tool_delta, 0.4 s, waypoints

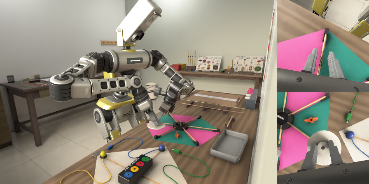R 72 325 737, 47 88 -4, -8 0 -100, 27. L 102 383 909, -44 88 17, 37 0 93, 26. Base. Camera 419, -1 24 97, 100 3 0

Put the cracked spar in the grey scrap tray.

R500500500500500501492 L492499513501500499500 B500500499
